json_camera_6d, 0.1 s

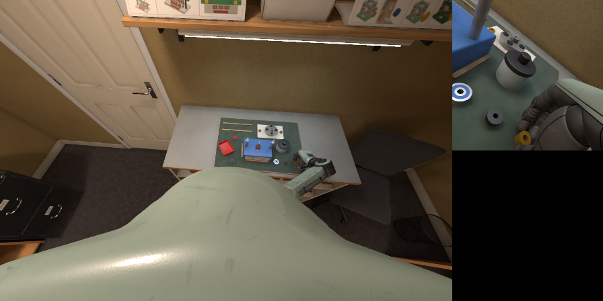R 449 81 959, 0 47 88, 9 -88 47, 18, tips 19 37 148, 31 74 150, 7 74 150, -13 52 67. Camera 915, 0 -47 -88
{"arm": {"position": [0.449, 0.081, 0.959], "rotation": [-0.996, -0.076, 0.043, 0.088, -0.877, 0.472], "gripper": 0.018, "thumb": [0.019, 0.037, 0.148], "index": [0.031, 0.074, 0.150], "middle": [0.007, 0.074, 0.150], "ring": [-0.013, 0.052, 0.067]}}

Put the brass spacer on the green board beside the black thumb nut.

{"arm": {"position": [0.449, 0.081, 0.959], "rotation": [-0.996, -0.076, 0.042, 0.087, -0.877, 0.472], "gripper": 0.031, "thumb": [0.019, 0.031, 0.149], "index": [0.031, 0.081, 0.150], "middle": [0.007, 0.081, 0.150], "ring": [-0.013, 0.049, 0.074]}}
